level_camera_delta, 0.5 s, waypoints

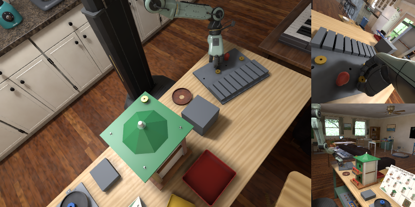R 213 885 785, 0 100 0, -9 0 -100, 18, tips 20 37 148, 30 74 149, 8 75 150, -13 49 73. Base. Camera 915, -15 85 51, 98 18 0

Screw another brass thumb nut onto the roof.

R500479498500500500485t501512497i499495498m500493497r500501496 B500500500
